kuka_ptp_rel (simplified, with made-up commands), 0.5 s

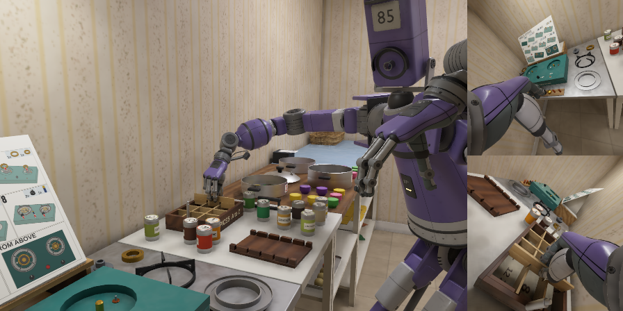R joints 111 58 -101 72 127 -44 -64, 598 -307 914, 13 2 -99, 55 83 8, 0, tips 15 39 124, 25 54 125, 7 54 125, -10 43 56. L joints 29 71 46 117 80 -106 13, 370 442 1146, 0 0 -100, -100 0 0, 96, tips 15 12 123, 21 -106 124, 4 -106 125, -13 -107 122. Torso joints 433. Base. Camera 702 954 1292, -14 -98 -17, -99 14 -1

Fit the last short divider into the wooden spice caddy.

R: PTP_REL {A1 -4.73, A2 -3.27, A3 2.52, A4 -7.41, A5 4.23, A6 -2.95, A7 -4.44}
L: PTP_REL {A1 0.01, A2 0.02, A3 -0.01, A4 0.06, A5 0.02, A6 -0.01, A7 0.06}
